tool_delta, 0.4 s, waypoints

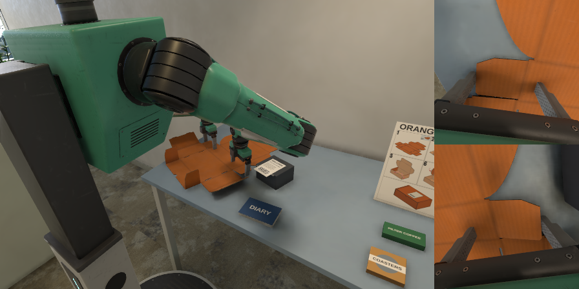R 48 688 1005, -6 99 12, 49 13 -86, 106. L -97 699 1263, 0 100 -2, 49 -2 -87, 98. Base. Camera 712, -4 49 87, 100 8 0

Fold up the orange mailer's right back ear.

R503451466501500500499 L499502510503500499495 B500500500
